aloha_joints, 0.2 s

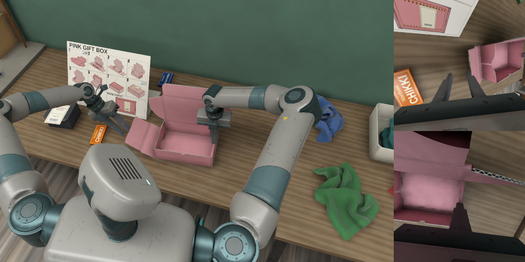R joints 102 24 -122 94 100 -63 67, 626 -126 868, 0 0 -100, -4 -100 0, 0. L joints 91 49 -115 85 125 -53 16, 642 270 838, -2 -50 -87, -3 -87 50, 42. Torso joints 696. Base. Camera -182 -219 1972, 60 12 -79, 16 -99 -3
[1.588, 0.859, -2.013, 1.475, 2.182, -0.925, 0.272, 0.33, 1.779, 0.415, -2.127, 1.649, 1.743, -1.095, 1.176, 0.00, 0.696, 0.000, 0.000, 0.000]

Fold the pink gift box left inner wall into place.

[1.660, 0.837, -2.035, 1.531, 2.184, -0.923, 0.353, 0.55, 1.772, 0.411, -2.136, 1.644, 1.740, -1.085, 1.174, 0.00, 0.696, 0.000, 0.000, 0.000]
